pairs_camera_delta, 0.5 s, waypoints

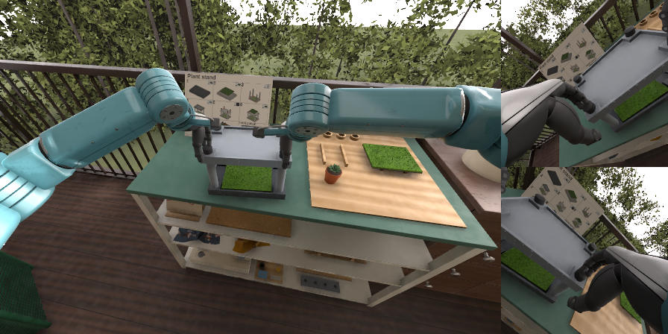R 97 -32 530, -1 70 71, 13 -71 69, 55, tips 15 11 124, 24 82 125, 6 81 124. L -133 -49 536, 0 73 68, -2 68 -73, 56, tips 15 -12 125, 24 -83 126, 7 -83 126. Base. Head 0 44. Camera 559, 0 -73 -69

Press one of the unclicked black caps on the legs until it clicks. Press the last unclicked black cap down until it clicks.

R: position x=+1 y=-4 z=-6 rotation rx=-2.0 ry=+0.0 rz=-0.1 grip=+2 thumb thumb_x=+0 thumb_y=+0 thumb_z=+0 index index_x=+0 index_y=+1 index_z=+0 middle middle_x=+1 middle_y=+3 middle_z=+3 | L: position x=+0 y=+13 z=+16 rotation rx=-0.2 ry=+0.1 rz=+0.0 grip=+1 thumb thumb_x=+0 thumb_y=+0 thumb_z=+0 index index_x=+0 index_y=+0 index_z=-1 middle middle_x=+0 middle_y=+0 middle_z=+0
